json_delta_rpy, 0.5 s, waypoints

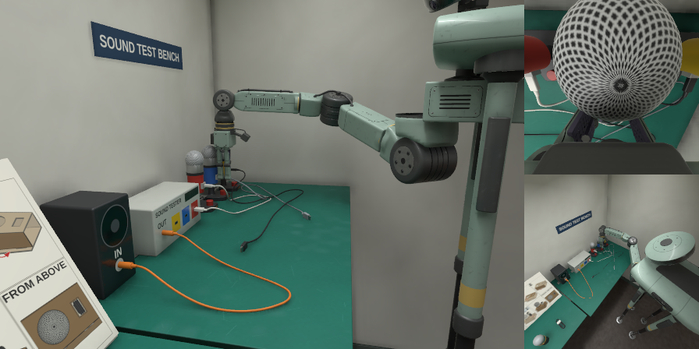R 840 -75 891, 2 0 -100, 26 -96 1, 22. Base. Camera 169 897 1145, 47 -86 -22, -88 -48 -1

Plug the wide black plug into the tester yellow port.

{"arm": {"position": {"x": -27.9, "y": -5.4, "z": 30.8}, "rotation": {"roll": -0.7, "pitch": -0.9, "yaw": 5.8}, "grip": 0.20}, "base": {"forward": 0.1, "left": 0.0, "turn_left": 0.0}}
